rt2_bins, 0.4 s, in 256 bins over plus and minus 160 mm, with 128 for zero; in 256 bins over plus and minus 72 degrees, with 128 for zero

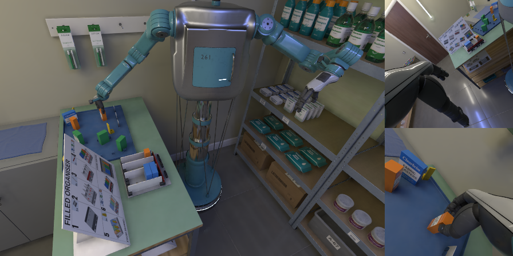R -102 -625 80, -1 1 -100, -85 -53 0, 26, tips 15 26 124, 21 67 125, 4 68 126. L 400 329 422, 0 0 -100, -42 91 0, 96, tips 15 12 123, 21 -106 124, 4 -106 125. Base. Camera 1044 -264 857, -76 15 -63, 14 99 6

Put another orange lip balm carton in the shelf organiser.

0 129 128 142 128 128 128 223 128 128 128 128 128 128 128 128 128 128 128 128 128 128 128 0 128 128 128 128 128 128 128 128 128 128 128 128
